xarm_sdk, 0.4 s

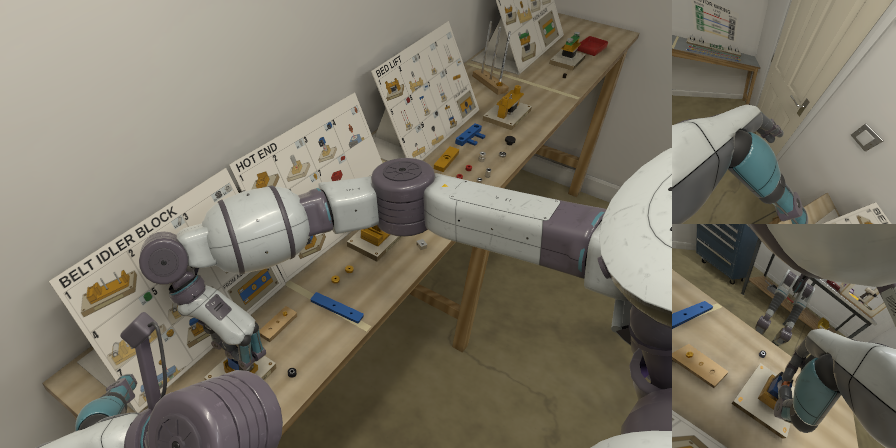R 756 -30 65, 0 0 -100, -99 14 0, 0, tips 24 42 133, 27 71 136, 9 54 93. L 697 343 424, 66 -44 -61, -42 -89 19, 119, tips 21 14 152, 30 -130 154, 6 -130 154. Base. Camera 294 543 1017, 31 -69 -65, -91 -41 0
right.set_servo_cartesian([756.2, -30.2, 64.9, 179.8, 0.2, -97.9])
right.set_gripper_position(0)
right.move_thumb(24.3, 42.3, 133.5)
right.move_index(26.9, 71.1, 136.2)
right.move_middle(8.9, 54.0, 93.1)
left.set_servo_cartesian([697.4, 343.4, 424.3, 162.7, -50.0, -11.7])
left.set_gripper_position(850)
left.move_thumb(21.4, 13.5, 151.9)
left.move_index(29.9, -129.6, 153.6)
left.move_middle(5.8, -130.1, 154.5)
base.move(0.0, 0.0, 0.0)

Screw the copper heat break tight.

right.set_servo_cartesian([757.2, -29.4, 64.7, 180.2, -0.3, -120.7])
right.set_gripper_position(4)
right.move_thumb(25.3, 48.8, 129.3)
right.move_index(28.3, 64.2, 131.8)
right.move_middle(8.9, 53.4, 88.1)
left.set_servo_cartesian([697.4, 343.2, 424.4, 162.7, -50.0, -11.7])
base.move(0.0, -0.2, 0.0)
